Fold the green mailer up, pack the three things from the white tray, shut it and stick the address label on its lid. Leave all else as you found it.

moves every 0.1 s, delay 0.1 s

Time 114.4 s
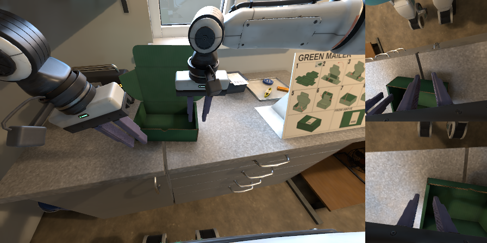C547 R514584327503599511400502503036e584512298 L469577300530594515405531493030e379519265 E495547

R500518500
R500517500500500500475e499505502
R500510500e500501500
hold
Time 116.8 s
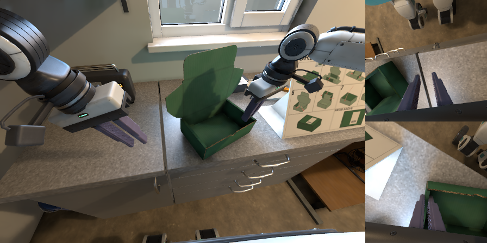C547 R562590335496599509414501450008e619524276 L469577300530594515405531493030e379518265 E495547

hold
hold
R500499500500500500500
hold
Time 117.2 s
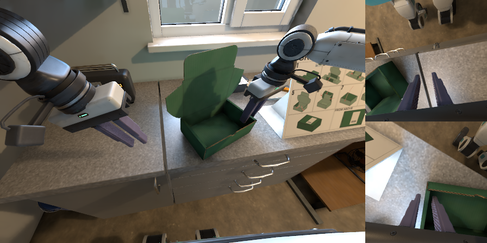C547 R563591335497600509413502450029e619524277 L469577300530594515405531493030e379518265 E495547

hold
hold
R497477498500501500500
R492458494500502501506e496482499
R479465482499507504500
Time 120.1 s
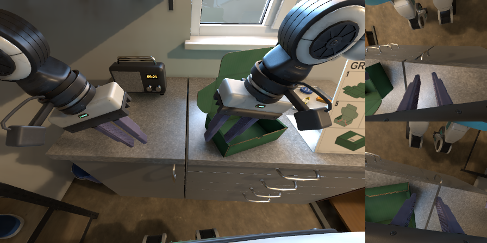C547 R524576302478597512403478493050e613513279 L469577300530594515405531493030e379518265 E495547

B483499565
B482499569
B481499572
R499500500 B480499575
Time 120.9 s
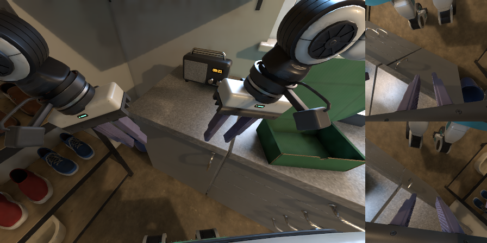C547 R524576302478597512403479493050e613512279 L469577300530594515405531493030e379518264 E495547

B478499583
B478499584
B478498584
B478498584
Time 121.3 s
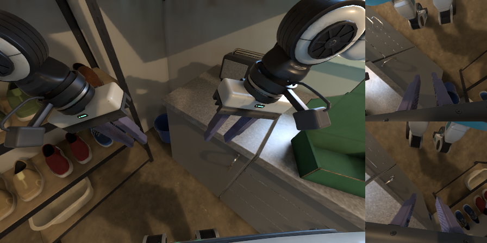C547 R524576302478597511403479493050e613512279 L469577300530594515405531493030e379518264 E495547

B478498583
B478498582
B479499580
B480499578
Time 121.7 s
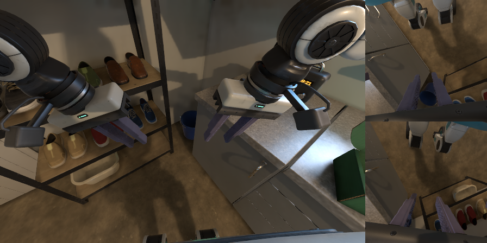C547 R524576302478597511403479493050e613512279 L469577300530594515405531493030e379518264 E495547

B480499575
B481498572
B482499569
B483499566
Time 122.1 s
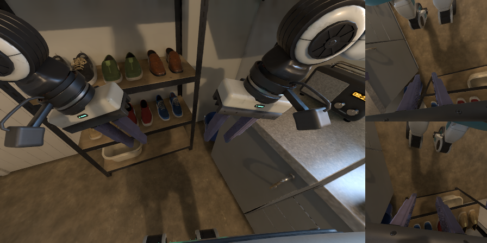C547 R524576302478597512403479493050e613512279 L469577300530594515405531493030e379518264 E495547

B484499562
B485499558
R501500500 B486499553
B487500548
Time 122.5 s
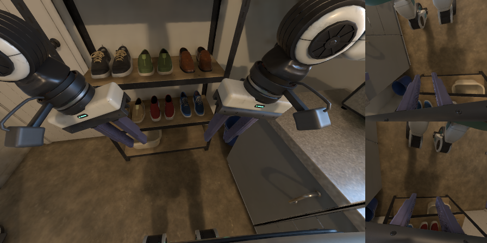C547 R524576302478597512403479493050e613512279 L469577300530594515405531493030e378518264 E495547

B488500543
B490500538
R501500500 B491499533
L501500501 B493500527
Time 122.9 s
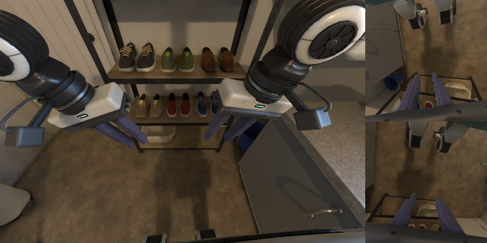C547 R524576302478597512403479493050e613513279 L469577300530594515405531493030e379518265 E495547

B494500521
B496500516
B498500510
R501500500 B499500503
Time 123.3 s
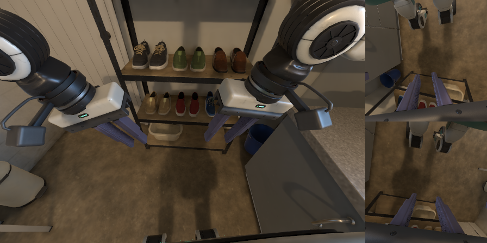C547 R524576302478597512403478493050e613513279 L469577301530594515405531493030e379518265 E495547

B495500496
B487500489
B477500482
B468501475
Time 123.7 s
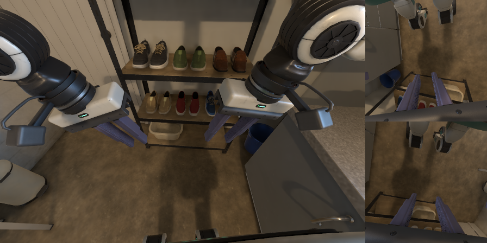C547 R525576301478597511403478493050e613513278 L469577300530594515405531493030e379518264 E495547

L501499499 B460501468
R500499499500501500500 B452502462
B446502457
B441502453
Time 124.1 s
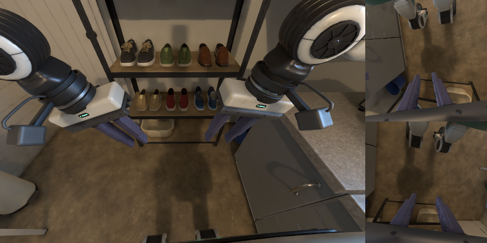C547 R525576301478597511403478494050e613513278 L469577300530594514405531493030e379517264 E495547

L500500500 B437503449
R501500500 B434504447
B433504445
B433503445
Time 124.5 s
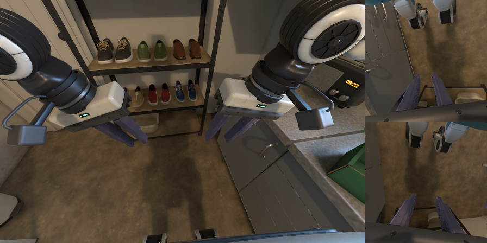C547 R525576301478597512403478494050e613513278 L469577301530594515405531493030e379517265 E495547

B434503446
B436503449
L500500500 B439503452
B444502455
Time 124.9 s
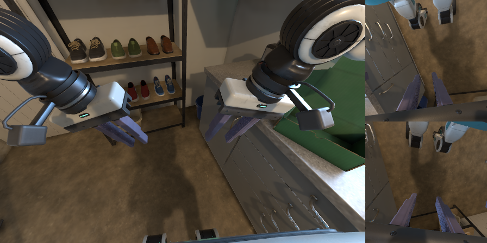C547 R525576302478597512403478494050e613513278 L469577301530594515405531493030e379518265 E495547

B451502460
B458501466
R499501501 B466501472
B474501479
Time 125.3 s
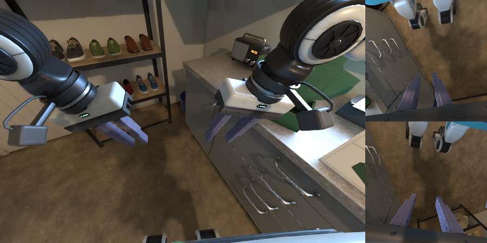C547 R525576302478597512403478494050e613513279 L470577301530594515405531493030e379517265 E495547

B483500486
R498500501 L498501500 B493500493
R499500501 B503500494
B513500486
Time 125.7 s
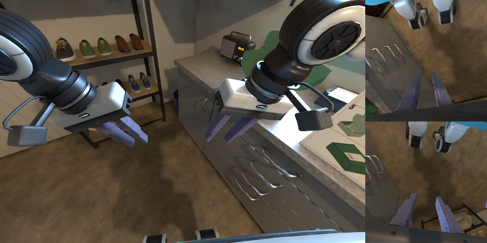C547 R524576302478597512403478494050e613513279 L469577300530594515405531493030e379518266 E495547

L500500502 B522499473
R501501501 L502500502 B531499461
R501501501 B539498450
B546497441
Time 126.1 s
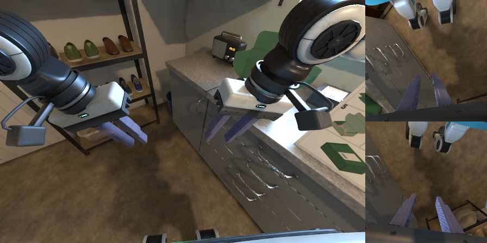C547 R524576302478597512403478494050e613513279 L469577301530594515405531493030e379518265 E495547

L500501501499501500500 B552497434
B557497429
R501500500 L501500500 B559496426
B560496425
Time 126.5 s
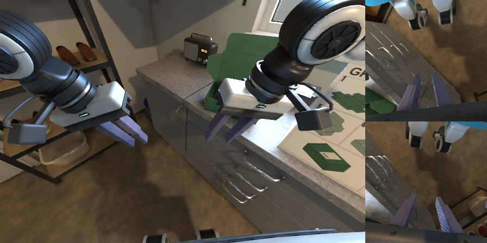C547 R525576302478597512403478494050e613513279 L469577301530594514405531494030e379518265 E495547

B559496426
B556496429
B552496434
B546497441
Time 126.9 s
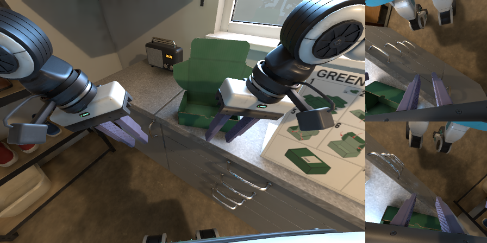C547 R525576301478597512403478494050e614513278 L470577300530594514405531494030e379518265 E495547

B539498450
R499500499 L499500499 B531499460
B522499472
B513500484
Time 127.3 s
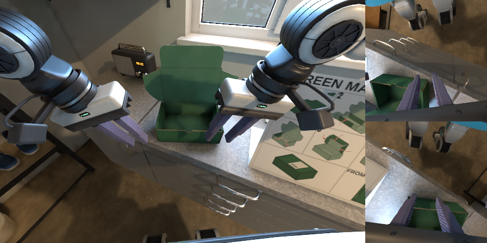C547 R525576301478597511403478494050e613513278 L470577300530594514405531494030e379518265 E495547

R499499499 L499499499501499500500
hold
hold
hold
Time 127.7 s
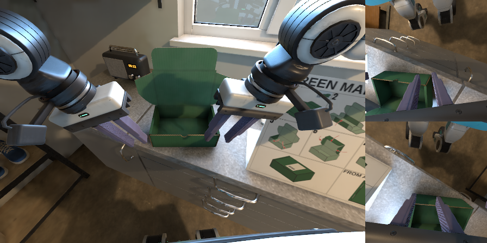C547 R524576301478597512403478494050e613513279 L469577301530594514405531493030e379518265 E495547

hold
hold
R500500500
hold
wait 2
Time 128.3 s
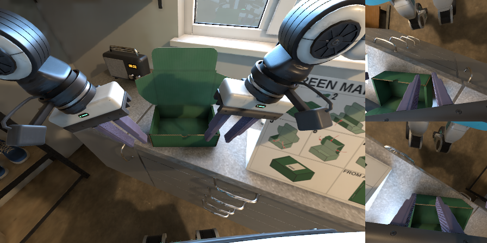C547 R524576301478597512403478494050e613513279 L469577301530594515405531493030e379518265 E495547

R500499500 L500499500
R500494500e500494500 L500494500e500494500
R500486500e500485500 L500486500e500486500
R500479500e500479500 L500479500e500479500
R500475500e500477500 L500475500e500477500
